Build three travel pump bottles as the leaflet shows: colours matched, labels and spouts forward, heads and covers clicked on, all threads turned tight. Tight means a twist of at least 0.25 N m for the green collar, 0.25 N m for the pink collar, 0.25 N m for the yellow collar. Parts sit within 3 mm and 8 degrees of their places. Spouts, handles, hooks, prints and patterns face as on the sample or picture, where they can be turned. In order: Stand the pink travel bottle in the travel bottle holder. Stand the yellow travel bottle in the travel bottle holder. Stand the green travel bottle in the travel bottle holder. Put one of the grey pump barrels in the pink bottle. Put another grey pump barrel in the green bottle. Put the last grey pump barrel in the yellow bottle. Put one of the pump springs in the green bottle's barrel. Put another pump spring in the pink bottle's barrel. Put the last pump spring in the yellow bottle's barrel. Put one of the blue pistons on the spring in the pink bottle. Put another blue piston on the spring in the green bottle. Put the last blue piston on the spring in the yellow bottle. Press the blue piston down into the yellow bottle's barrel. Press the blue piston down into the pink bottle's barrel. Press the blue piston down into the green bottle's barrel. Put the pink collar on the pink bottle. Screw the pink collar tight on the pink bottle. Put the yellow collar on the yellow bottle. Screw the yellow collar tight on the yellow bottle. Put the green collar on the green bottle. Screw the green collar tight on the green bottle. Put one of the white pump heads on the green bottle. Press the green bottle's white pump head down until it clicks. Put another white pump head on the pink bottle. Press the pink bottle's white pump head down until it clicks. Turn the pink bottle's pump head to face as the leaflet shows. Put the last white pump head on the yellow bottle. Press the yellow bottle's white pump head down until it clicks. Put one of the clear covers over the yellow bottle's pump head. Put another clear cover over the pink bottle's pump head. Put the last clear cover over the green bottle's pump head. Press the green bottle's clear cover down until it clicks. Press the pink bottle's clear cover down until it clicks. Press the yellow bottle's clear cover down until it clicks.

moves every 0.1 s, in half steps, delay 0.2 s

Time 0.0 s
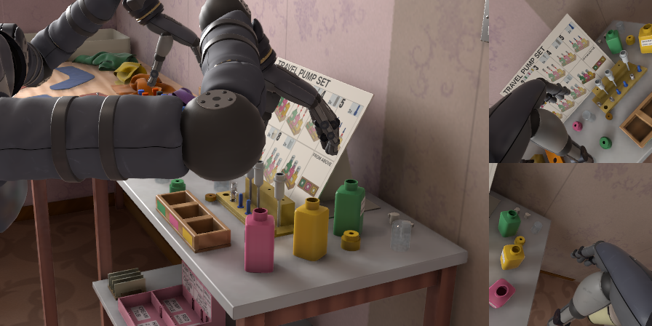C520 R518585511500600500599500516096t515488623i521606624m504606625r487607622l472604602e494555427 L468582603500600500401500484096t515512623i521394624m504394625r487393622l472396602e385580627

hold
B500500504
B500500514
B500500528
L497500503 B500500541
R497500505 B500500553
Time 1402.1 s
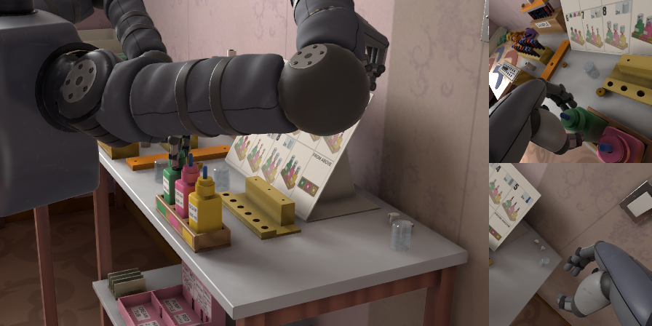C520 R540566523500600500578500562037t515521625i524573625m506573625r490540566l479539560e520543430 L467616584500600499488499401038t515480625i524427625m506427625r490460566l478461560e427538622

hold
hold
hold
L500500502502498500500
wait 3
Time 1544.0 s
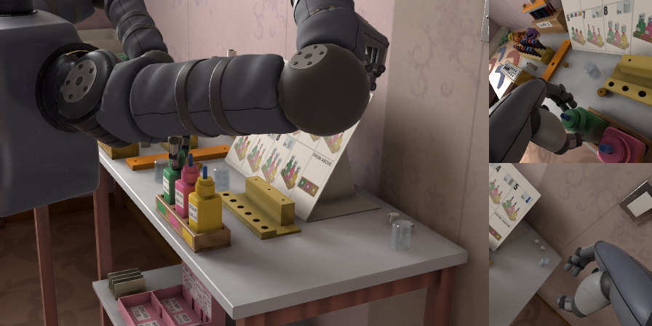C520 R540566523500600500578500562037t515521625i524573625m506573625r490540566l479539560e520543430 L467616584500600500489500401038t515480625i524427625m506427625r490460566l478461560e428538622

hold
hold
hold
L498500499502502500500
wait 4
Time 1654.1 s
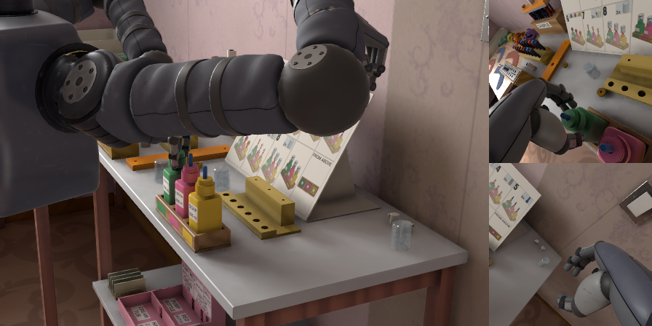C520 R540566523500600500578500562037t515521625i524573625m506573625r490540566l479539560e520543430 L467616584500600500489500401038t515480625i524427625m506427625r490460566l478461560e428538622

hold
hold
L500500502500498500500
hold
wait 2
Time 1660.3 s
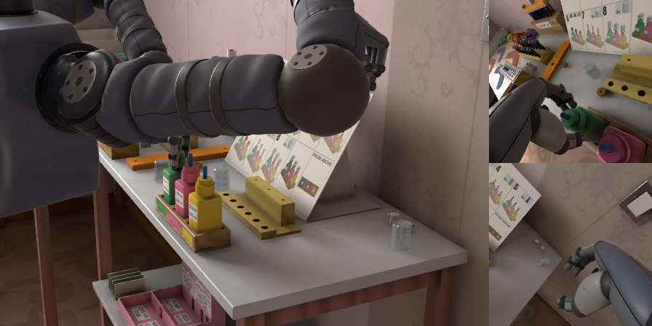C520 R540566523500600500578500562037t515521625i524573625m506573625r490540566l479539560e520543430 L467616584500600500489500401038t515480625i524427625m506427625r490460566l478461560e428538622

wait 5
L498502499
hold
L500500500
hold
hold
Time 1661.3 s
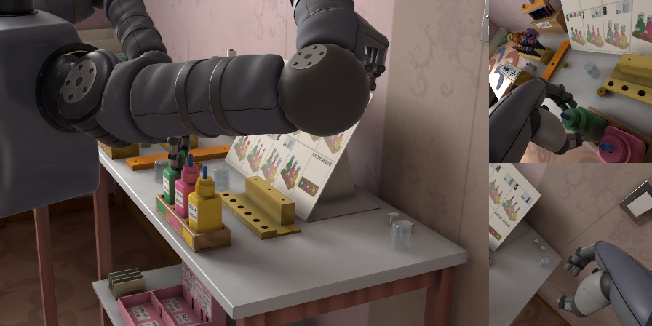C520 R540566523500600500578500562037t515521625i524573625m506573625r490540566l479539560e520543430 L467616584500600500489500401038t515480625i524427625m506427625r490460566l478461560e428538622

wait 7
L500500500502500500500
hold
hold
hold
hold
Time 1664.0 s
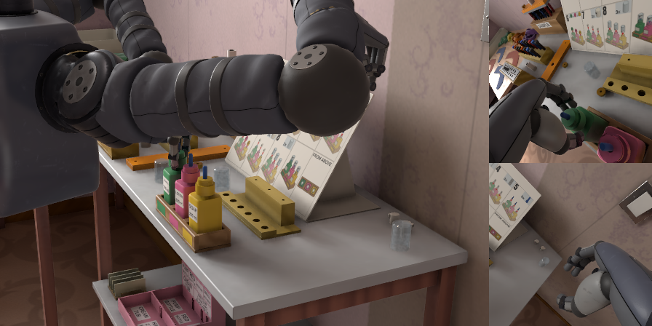C520 R540566523500600500578500562037t515521625i524573625m506573625r490540566l479539560e520543430 L467616584500600500489500401038t515480625i524427625m506427625r490460566l478461560e428538622

hold
hold
hold
L500498500
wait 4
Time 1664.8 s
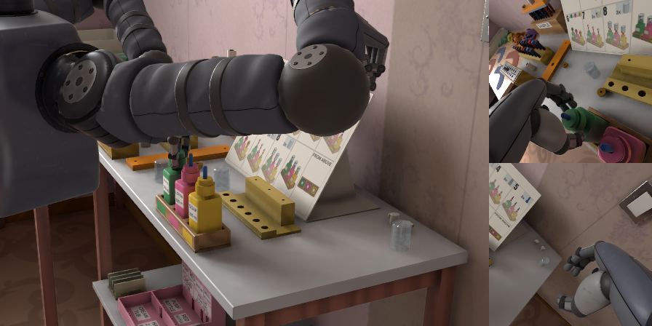C520 R540566523500600500578500562037t515521625i524573625m506573625r490540566l479539560e520543430 L467616584500600500489500401038t515480625i524427625m506427625r490460566l478461560e427538622

L500500500
hold
L502500500
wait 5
L498500499
L498502499
hold
hold
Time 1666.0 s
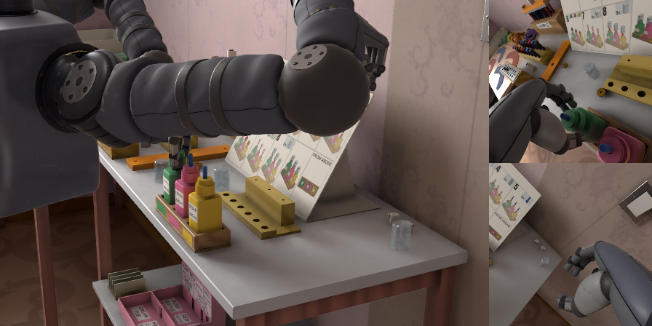C520 R540566523500600500578500562037t515521625i524573625m506573625r490540566l479539560e520543430 L467616584500600500489500401038t515480625i524427625m506427625r490460566l478461560e428538622

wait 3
L500498500500500498500
hold
L499498502
hold
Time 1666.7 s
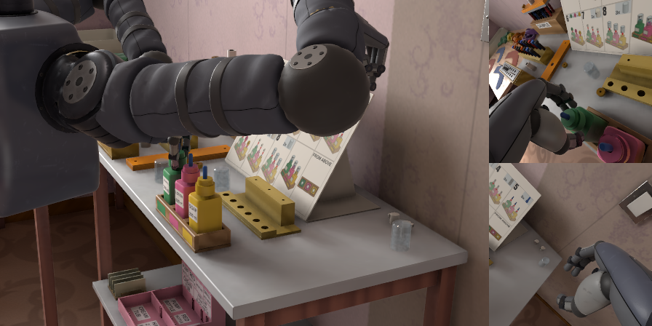C520 R540566523500600500578500562037t515521625i524573625m506573625r490540566l479539560e520543430 L467616584501600500488500401038t515480625i524427625m506427625r490460566l478461560e428538622

hold
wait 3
L500500500500500502500
hold
L501500498
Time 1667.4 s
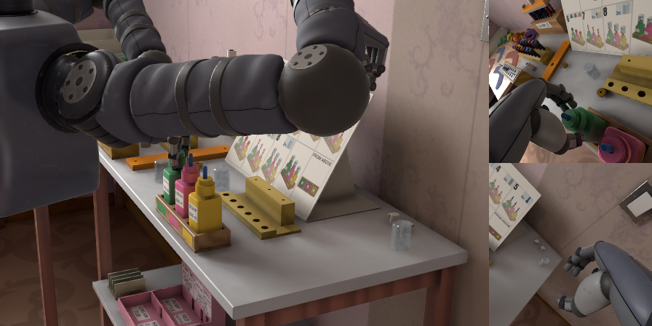C520 R540566523500600500578500562037t515521625i524573625m506573625r490540566l479539560e520543430 L467616584501600500489500401038t515480625i524427625m506427625r490460566l478461560e427538623

hold
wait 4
L499502502
hold
hold
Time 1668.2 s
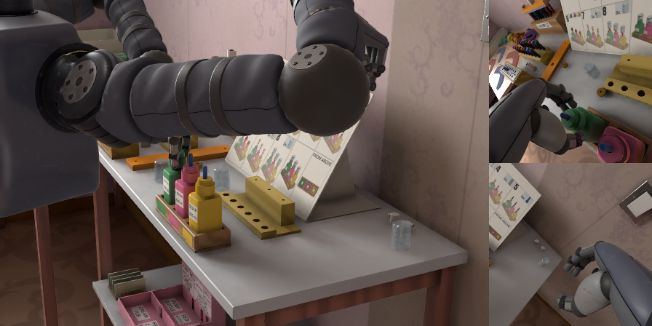C520 R540566523500600500578500562037t515521625i524573625m506573625r490540566l479539560e520543430 L467616584500600500489500401038t515480625i524427625m506427625r490460566l478461560e428538622

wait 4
L500498498
hold
hold
hold
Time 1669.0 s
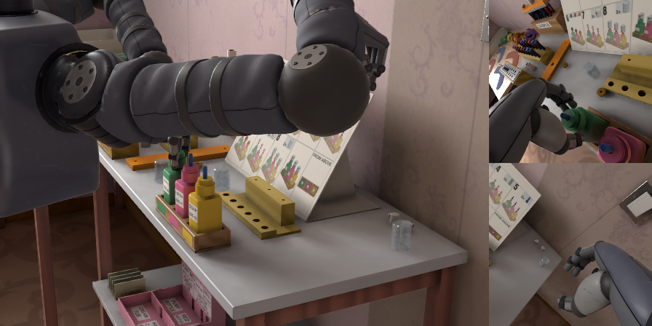C520 R540566523500600500578500562037t515521625i524573625m506573625r490540566l479539560e520543430 L467616584500600500489500401038t515480625i524427625m506427625r490460566l478461560e428538622

hold
hold
hold
L500500502
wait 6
L498500499
L498500499500500498500
hold
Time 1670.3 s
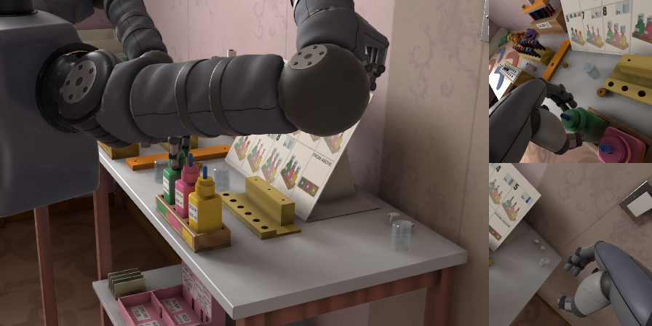C520 R540566523500600500578500562037t515521625i524573625m506573625r490540566l479539560e520543430 L467616584500600500489500401038t515480625i524427625m506427625r490460566l478461560e428538622

hold
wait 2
L500500502500500502500
hold
hold
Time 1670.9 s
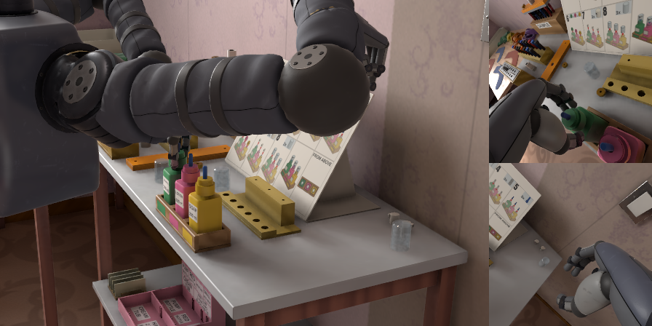C520 R540566523500600500578500562037t515521625i524573625m506573625r490540566l479539560e520543430 L467616584501600500488500401038t515480625i524427625m506427625r490460566l478461560e427538622

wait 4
L502498500
hold
hold
hold
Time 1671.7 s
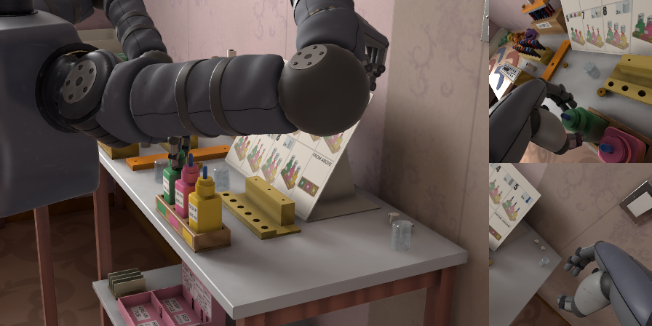C520 R540566523500600500578500562037t515521625i524573625m506573625r490540566l479539560e520543430 L467616584500600500488500401038t515480625i524427625m506427625r490460566l478461560e428538622

hold
hold
L498502499
Le500494500
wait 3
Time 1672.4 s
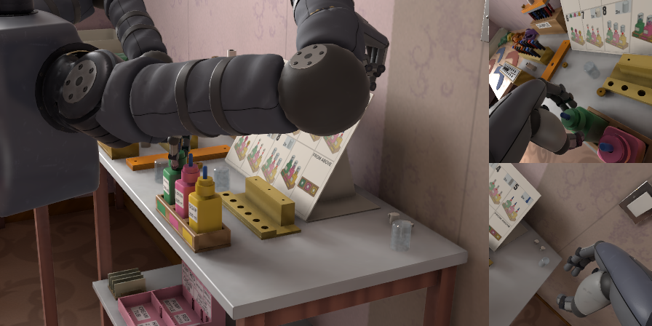C520 R540566523500600500578500562037t515521625i524573625m506573625r490540566l479539560e520543430 L467616584500600500488500401038t515480625i524427625m506427625r490460566l478461560e428538622

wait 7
L500500500500498498500
hold
hold
hold
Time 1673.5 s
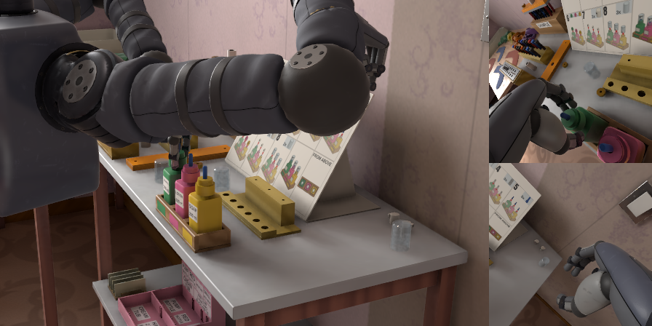C520 R540566523500600500578500562037t515521625i524573625m506573625r490540566l479539560e520543430 L467616584501600500489500401038t515480625i524427625m506427625r490460566l478461560e428537622

hold
L500498502500502502500
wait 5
L498500499
hold
hold
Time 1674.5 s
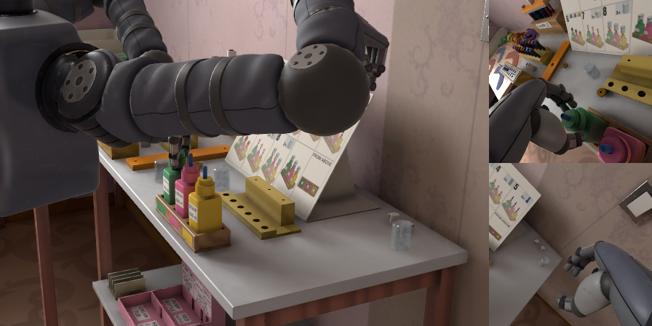C520 R540566523500600500578500562037t515521625i524573625m506573625r490540566l479539560e520543430 L467616584500600500488500401038t515480625i524427625m506427625r490460566l478461560e428537622

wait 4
L500502500
hold
hold
hold
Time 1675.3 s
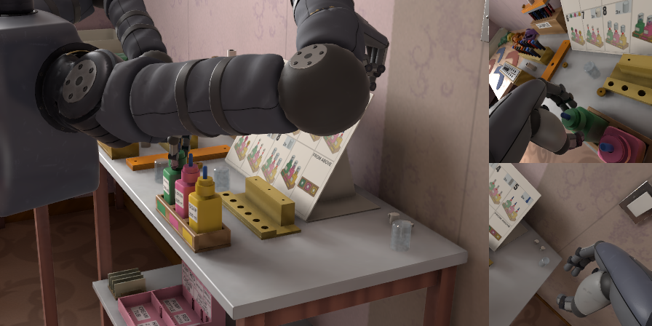C520 R540566523500600500578500562037t515521625i524573625m506573625r490540566l479539560e520543430 L467616584500600500488500401038t515480625i524427625m506427625r490460566l478461560e428537622

hold
hold
L500498500
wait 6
L500500502
hold
L500500500
hold
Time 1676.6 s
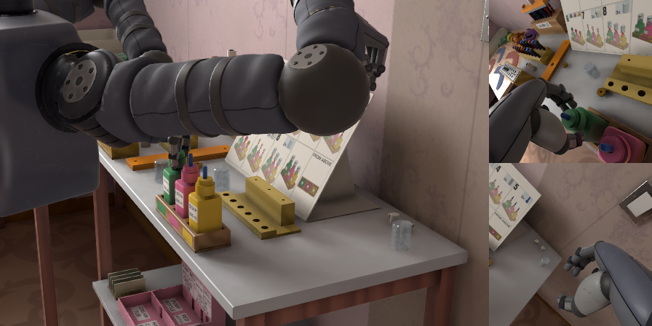C520 R540566523500600500578500562037t515521625i524573625m506573625r490540566l479539560e520543430 L467616584500600500488500401038t515480625i524427625m506427625r490460566l478461560e428537622

hold
hold
hold
hold
L500500498
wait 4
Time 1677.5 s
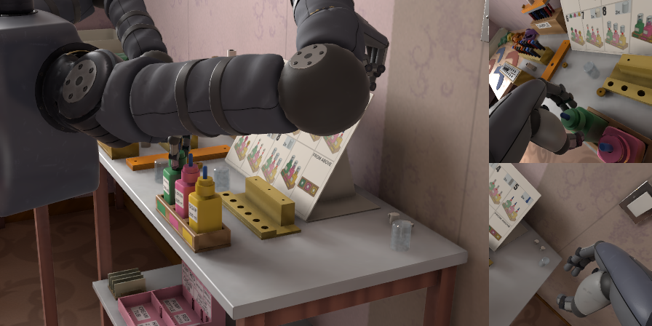C520 R540566523500600500578500562037t515521625i524573625m506573625r490540566l479539560e520543430 L467616584500600500488500401038t515480625i524427625m506427625r490460566l478461560e428537622

hold
L498500500500498500500
L499500502
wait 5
L500500498500502498500
hold
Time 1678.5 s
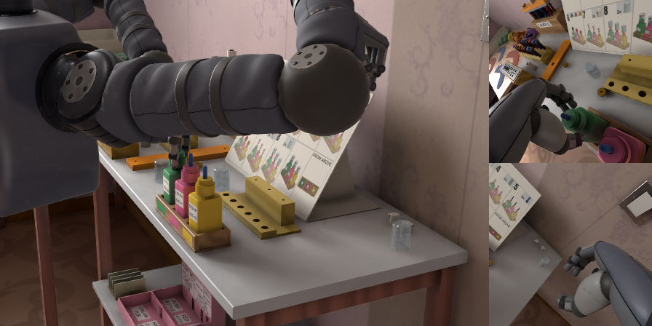C520 R540566523500600500578500562037t515521625i524573625m506573625r490540566l479539560e520543430 L467616584500600500489500401038t515480625i524427625m506427625r490460566l478461560e428538622

hold
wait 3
L500498502
L500498502500500502500
hold
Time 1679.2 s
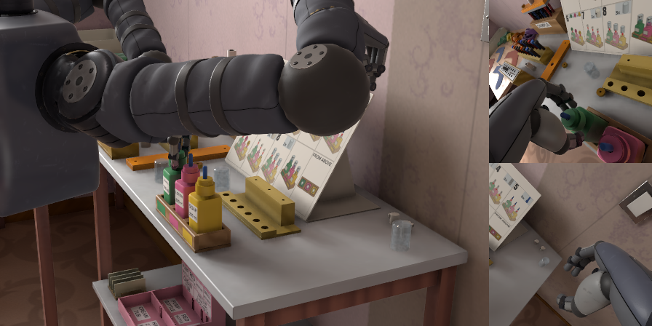C520 R540566523500600500578500562037t515521625i524573625m506573625r490540566l479539560e520543430 L467616584501600500488500401038t515480625i524427625m506427625r490460566l478461560e427538622

hold
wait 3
L500502498
hold
hold
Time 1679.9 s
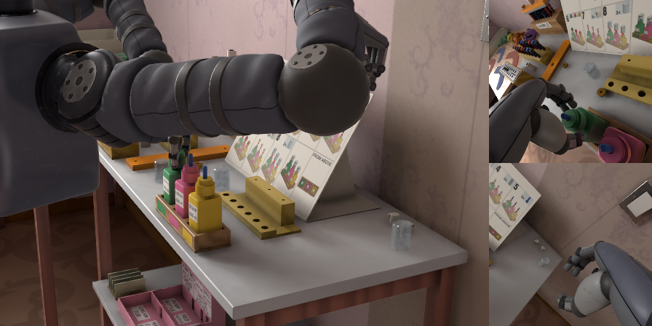C520 R540566523500600500578500562037t515521625i524573625m506573625r490540566l479539560e520543430 L467616584500600500488500401038t515480625i524427625m506427625r490460566l478461560e428537622

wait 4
L500498502502498500500
hold
L500500500500500500500
hold
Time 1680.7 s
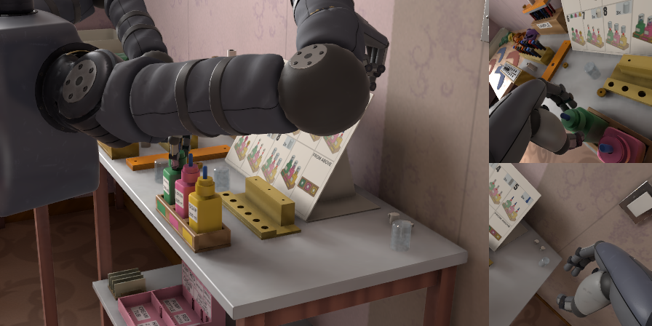C520 R540566523500600500578500562037t515521625i524573625m506573625r490540566l479539560e520543430 L467616584500600501489501401038t515480625i524427625m506427625r490460566l478461560e428538622

hold
hold
hold
L498500500
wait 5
L500498498498502499500
hold
hold
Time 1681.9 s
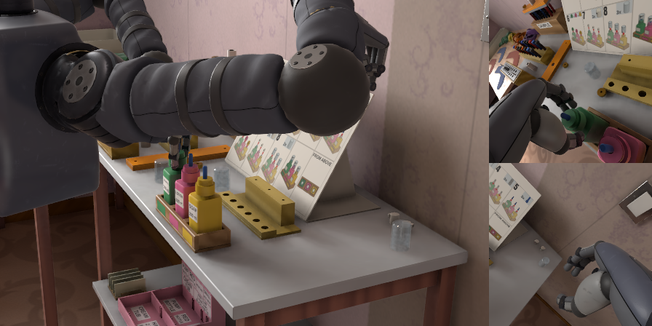C520 R540566523500600500578500562037t515521625i524573625m506573625r490540566l479539560e520543430 L467616584500600500489500401038t515480625i524427625m506427625r490460566l478461560e428538622

hold
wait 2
L500502502
L500502502502500501500
hold
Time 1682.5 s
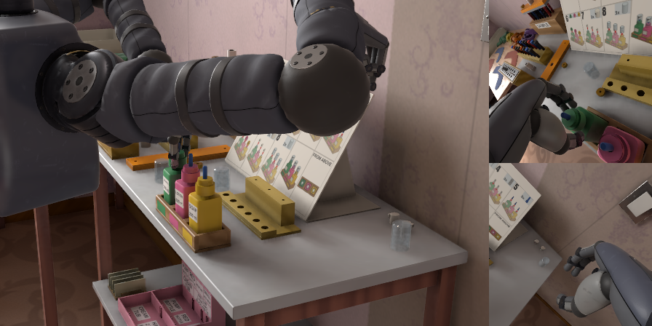C520 R540566523500600500578500562037t515521625i524573625m506573625r490540566l479539560e520543430 L467616584501600499488499401038t515480625i524427625m506427625r490460566l478461560e427537622

hold
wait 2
L498500500500498500500
hold
L500498498
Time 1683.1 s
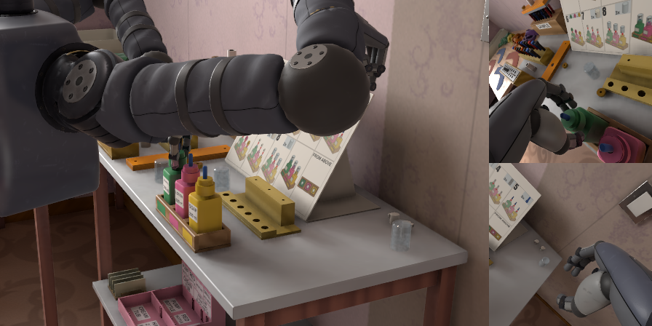C520 R540566523500600500578500562037t515521625i524573625m506573625r490540566l479539560e520543430 L467616584500600500488500401038t515480625i524427625m506427625r490460566l478461560e428538622

hold
hold
hold
hold
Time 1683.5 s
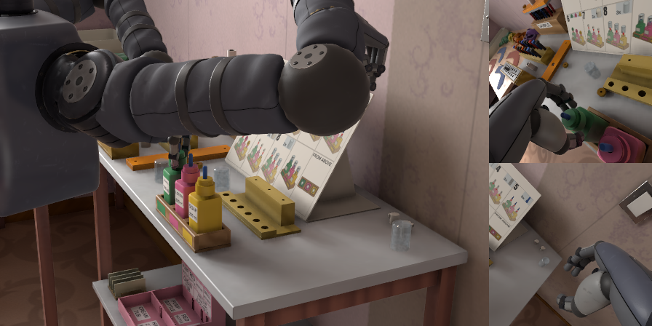C520 R540566523500600500578500562037t515521625i524573625m506573625r490540566l479539560e520543430 L467616584500600500489500401038t515480625i524427625m506427625r490460566l478461560e428538622

hold
L500500502
L500502502498500500500
hold
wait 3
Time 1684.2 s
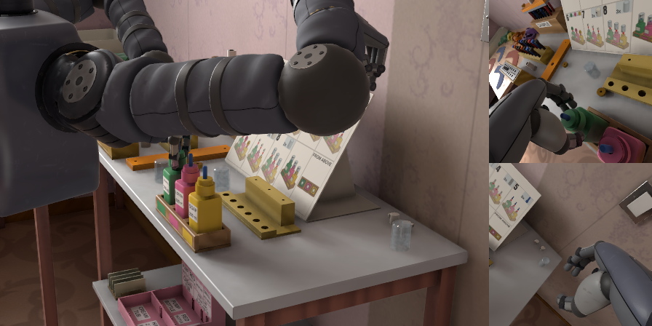C520 R540566523500600500578500562037t515521625i524573625m506573625r490540566l479539560e520543430 L467616584500600500489500401038t515480625i524427625m506427625r490460566l478461560e428538622

hold
L500498500501502498500
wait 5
L498500499
L498500499499498502500
hold
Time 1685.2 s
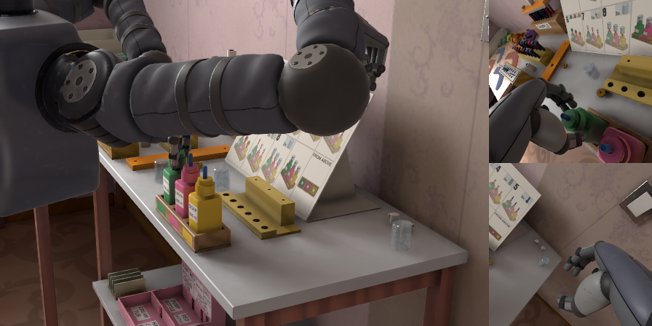C520 R540566523500600500578500562037t515521625i524573625m506573625r490540566l479539560e520543430 L467616584501600500488500401038t515480625i524427625m506427625r490460566l478461560e427538622

hold
hold
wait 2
L500500500502502500500
hold
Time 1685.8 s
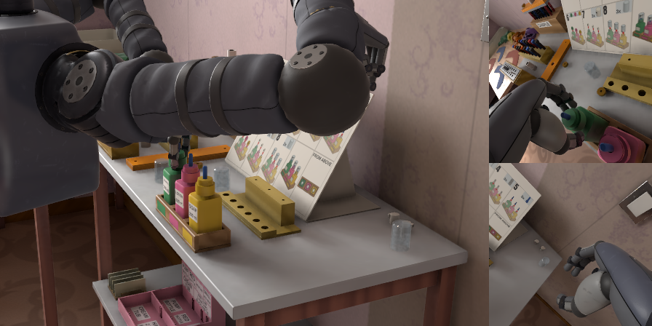C520 R540566523500600500578500562037t515521625i524573625m506573625r490540566l479539560e520543430 L467616584500600500489499401038t515480625i524427625m506427625r490460566l478461560e428538622

hold
hold
hold
L500500502
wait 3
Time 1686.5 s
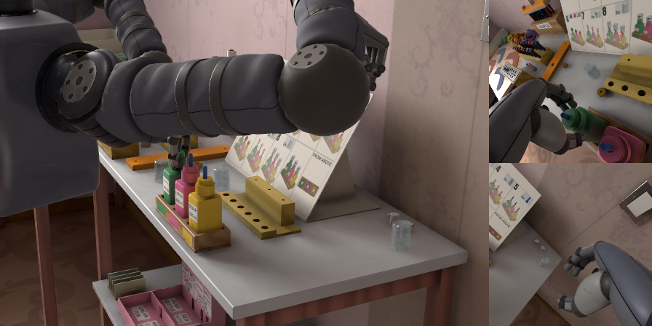C520 R540566523500600500578500562037t515521625i524573625m506573625r490540566l479539560e520543430 L467616584500600500488500401038t515480625i524427625m506427625r490460566l478461560e428538622

hold
hold
L500500498500498498500
hold
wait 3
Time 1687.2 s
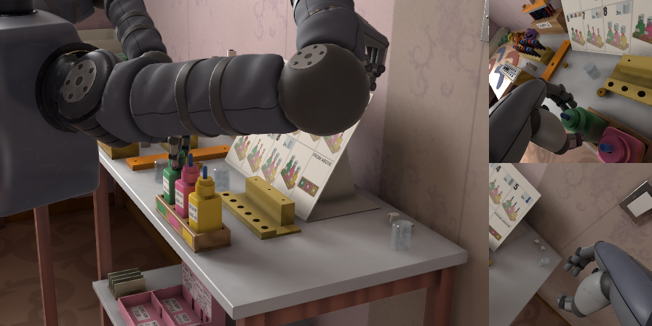C520 R540566523500600500578500562037t515521625i524573625m506573625r490540566l479539560e520543430 L467616584501600500489500401038t515480625i524427625m506427625r490460566l478461560e428538622

hold
hold
L500500500498502500500
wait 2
L498500500
hold
L499500502502500501500
hold
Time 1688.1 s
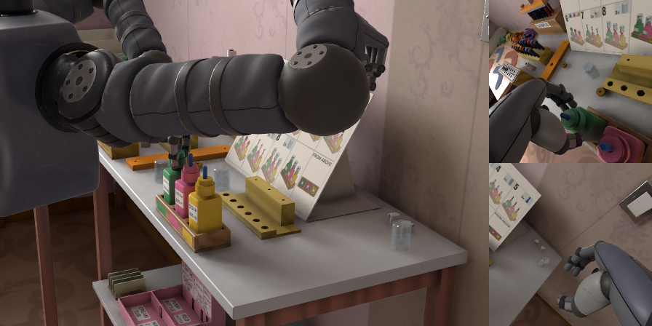C520 R540566523500600500578500562037t515521625i524573625m506573625r490540566l479539560e520543430 L467616584500600499488499401038t515480625i524427625m506427625r490460566l478461560e427538622

hold
L500500500500498500500
hold
hold
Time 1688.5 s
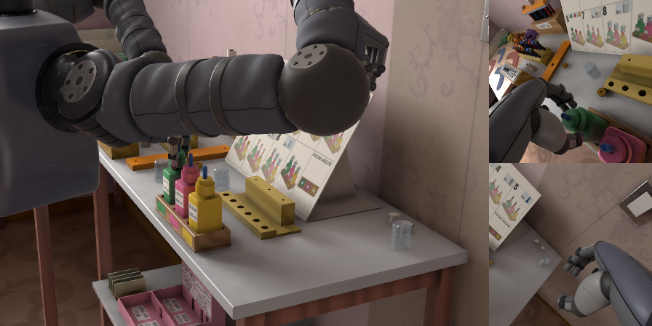C520 R540566523500600500578500562037t515521625i524573625m506573625r490540566l479539560e520543430 L467616584500600500488500401038t515480625i524427625m506427625r490460566l478461560e428538622

hold
hold
L500498498
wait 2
L500500500
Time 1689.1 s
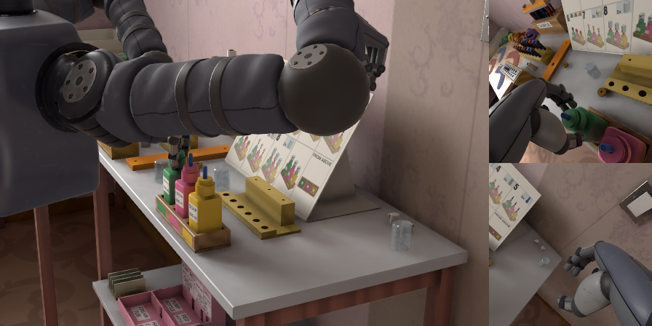C520 R540566523500600500578500562037t515521625i524573625m506573625r490540566l479539560e520543430 L467616584500600500489500401038t515480625i524427625m506427625r490460566l478461560e428538622

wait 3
L500500500
L500500500500502500500
L500500500498502499500
hold
L500500500500500500500
hold
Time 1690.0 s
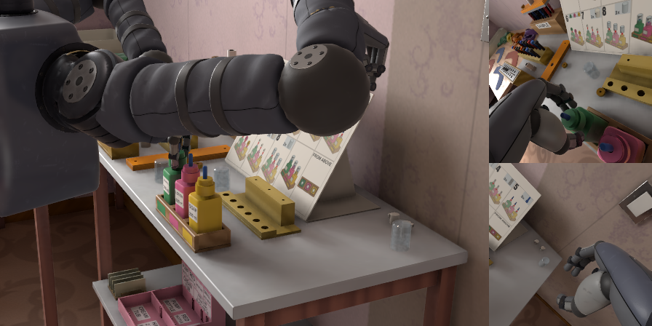C520 R540566523500600500578500562037t515521625i524573625m506573625r490540566l479539560e520543430 L467616584500600499488499401038t515480625i524427625m506427625r490460566l478461560e427538622

hold
hold
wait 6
L500500502502498500500
hold
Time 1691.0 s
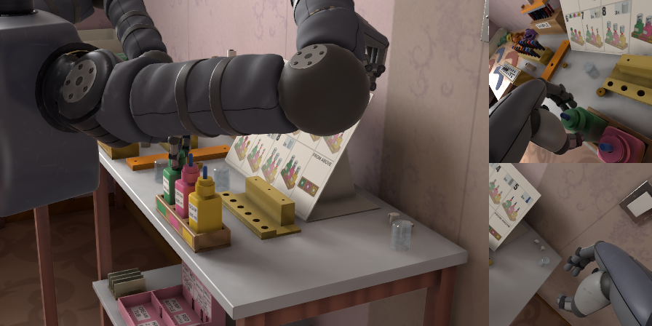C520 R540566523500600500578500562037t515521625i524573625m506573625r490540566l479539560e520543430 L467616584500600500488500401038t515480625i524427625m506427625r490460566l478461560e428538622

hold
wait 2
L498500500
L498500499
L498500499499500502500
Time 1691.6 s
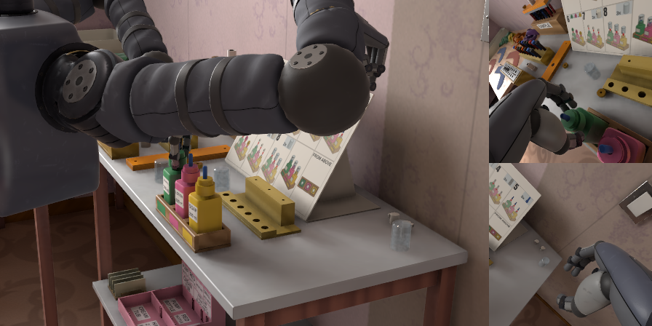C520 R540566523500600500578500562037t515521625i524573625m506573625r490540566l479539560e520543430 L467616584500600501489501401038t515480625i524427625m506427625r490460566l478461560e428538622

hold
hold
hold
hold
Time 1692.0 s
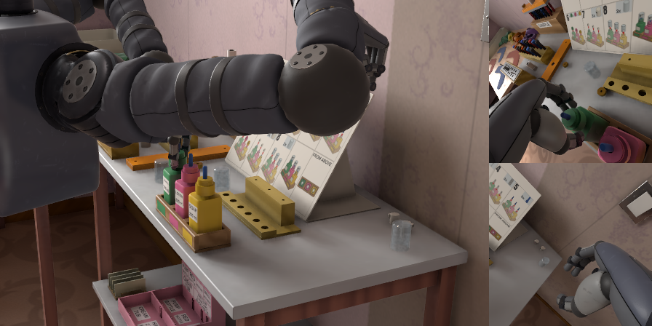C520 R540566523500600500578500562037t515521625i524573625m506573625r490540566l479539560e520543430 L467616584499600500489500401038t515480625i524427625m506427625r490460566l478461560e428538622

L500500500500502498500
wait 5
L500498502502500500500
hold
L500500500
